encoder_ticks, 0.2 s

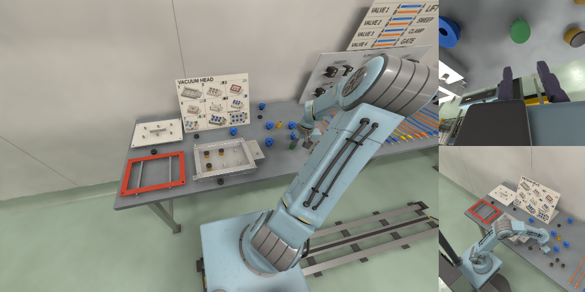R joints 54 29 18 109 -25 51 -31, 417 -307 88, 0 1 -100, -22 -98 -1, 39. Torso joints 499. Base. Camera 17 168 625, 65 -14 -75, -21 -98 0
2664,2375,2250,3293,1762,2629,1697,39,499,0,0,2048

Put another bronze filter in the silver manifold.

2715,2413,2243,3224,1746,2665,1625,39,500,0,0,2048
